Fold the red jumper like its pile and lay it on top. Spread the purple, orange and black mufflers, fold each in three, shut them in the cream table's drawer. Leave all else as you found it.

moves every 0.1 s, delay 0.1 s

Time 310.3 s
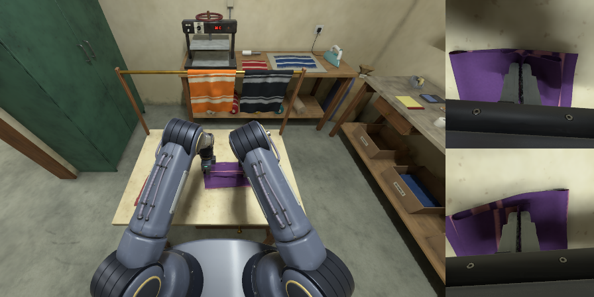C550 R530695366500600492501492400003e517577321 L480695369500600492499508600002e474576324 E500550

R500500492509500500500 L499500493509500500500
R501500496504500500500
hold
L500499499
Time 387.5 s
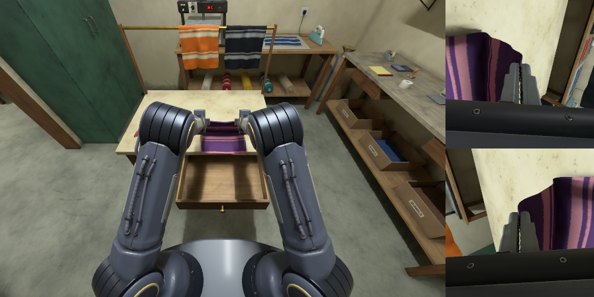C550 R524644417499558582501582442001e527557311 L473644416499558582499418558002e472556311 E500550

R500514483506500500500 L500514483506500500500
R500513483506500500500 L500514483505500500500
R500514483505500500500 L501514483505501500500
R500514483505500500500 L500514483506501500500
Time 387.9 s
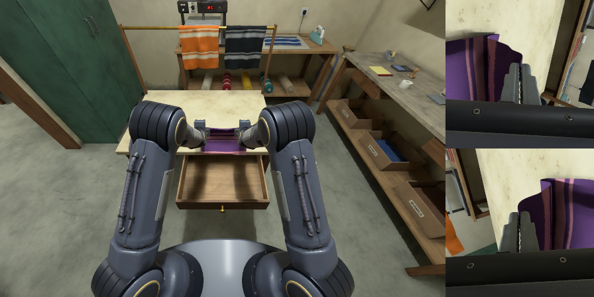C550 R524650410499551586500586449001e532557313 L473650409499551586499414551002e467557313 E500550

R500515483506500500500 L500514483506500500500
R500515483507500500500 L500515483506500500500
R500514484506500500500 L501514484507500500500
R499515483506500500500 L500515484507500500500
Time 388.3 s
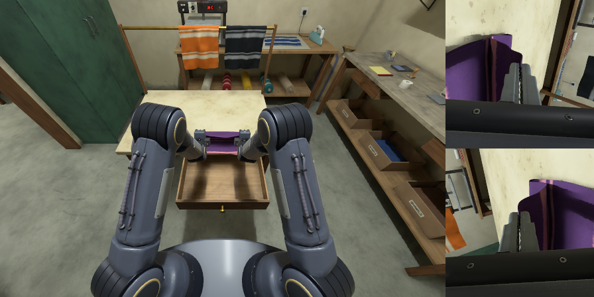C550 R524657403499543590500590457001e532561317 L473656403499543590499410543002e467561316 E500550

R500514484507500500500 L500514484506500500500
R500515483507500500500 L500515483506500500500
R500515484507500500500 L500515483507500500500
R500514484507500500500e496520512 L500515484507500500500
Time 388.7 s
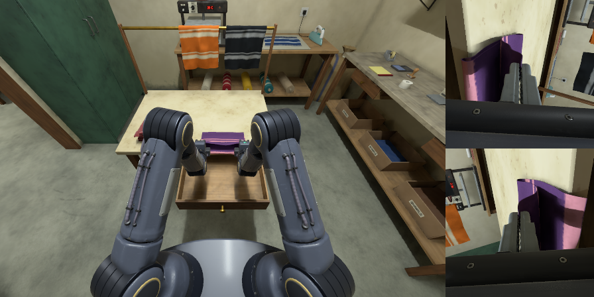C550 R524663396499534594500594466001e529568321 L473663396499534594499406534002e470567320 E500550

R500515484507500500500e495522512 L500515484507500500500
R500515485507500500500 L500514485507500500500
R500514485507500500500 L500514485507500500500
R500511487506500500500 L500512488506500500500
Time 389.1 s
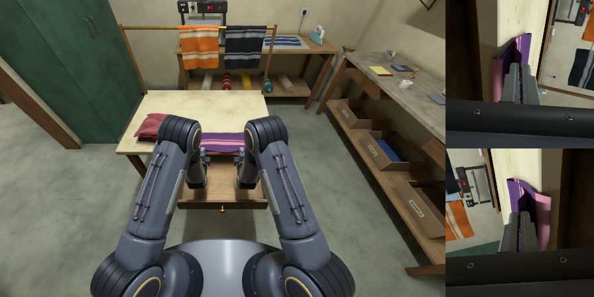C550 R524670390499525597500597475001e526577325 L473670389499525597500403525002e474577324 E500550

R500508492504500500500 L500508492505500500500
R500504495 L500504495
R500500498501500500500
hold
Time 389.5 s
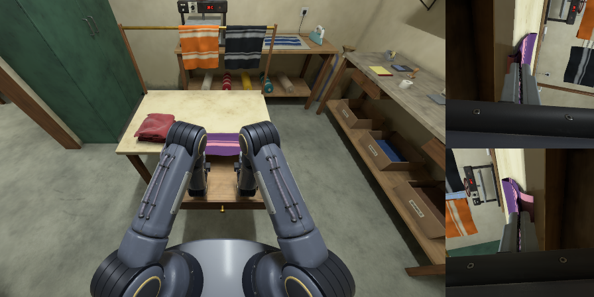C550 R524672388499521598500598479001e524581326 L473672387499521598500402520002e476582326 E500550

hold
hold
hold
L500499500
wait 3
R501500502 L500499502
R501500505 L501499505
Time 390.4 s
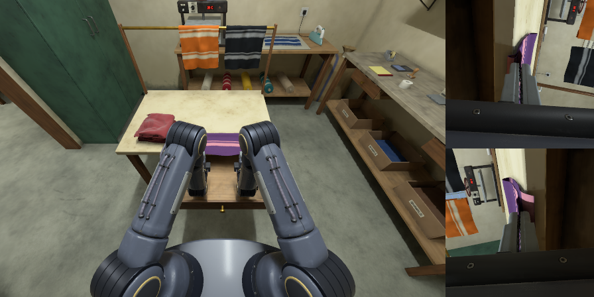C550 R524672388499521598500598479001e524581326 L473672388499521598500402521002e476582326 E500550

R501499505 L501499505
R500498502500500500512 L500499502500500500512
R500496501 L500496501
R500494500500500500524 L500494500500500500524
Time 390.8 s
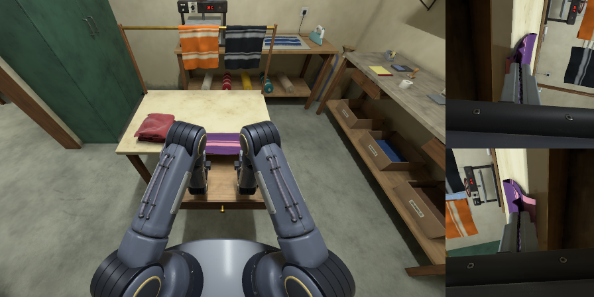C550 R524672390499521598500598479001e525581327 L474672390499521598500402521002e475581326 E500550

R500493497 L500492497
R500493493501500500524 L500493493500500500523
R500494487 L500495487
R500498482500500500504 L500498482501500500504
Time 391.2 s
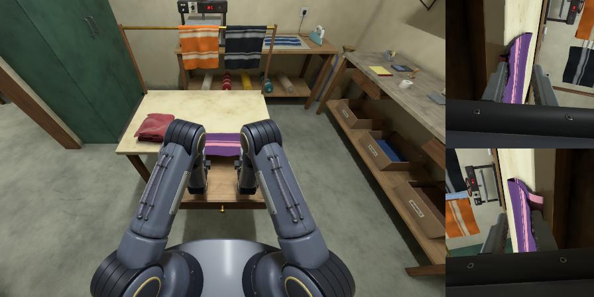C550 R524669387499521598500598479029e525579325 L474669387499521598500402521030e476579325 E500550

R500505483501500500500 L500505483
R500512487502500500500 L500512487502500500500
R500516496502500500500 L500516497503500500500
R500515504502500500500 L500515504
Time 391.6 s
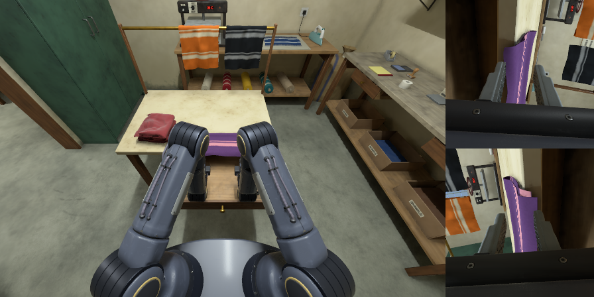C550 R524673383499519598500598481034e522584327 L474673382499518598500402518034e478585326 E500550

R500509505502500500500 L500509504
R500503501501500500503 L500502501501500500500
hold
hold
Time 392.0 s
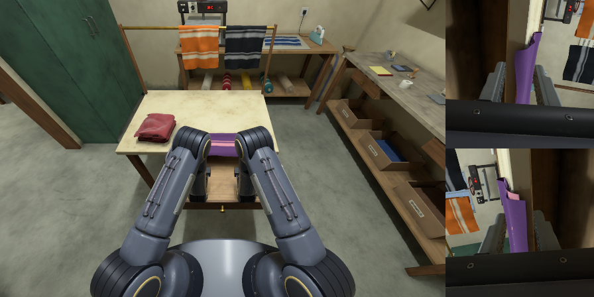C550 R524676384499517598500598483034e522588328 L474676384499517599500401517034e478588327 E500550

hold
hold
hold
R501501508 L501502508500500500504e495502503
R501503517 L502504517
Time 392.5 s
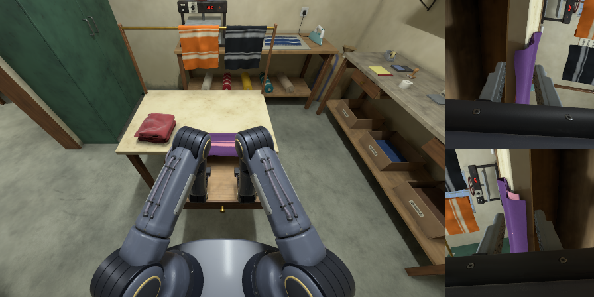C550 R524676385499517598500598483037e522588328 L474676385499517599500401517034e478588328 E500550

R501504520 L502504520
R500501517 L501501517
R500496511 L500496510
R500493504500500500496 L500493503500500500495
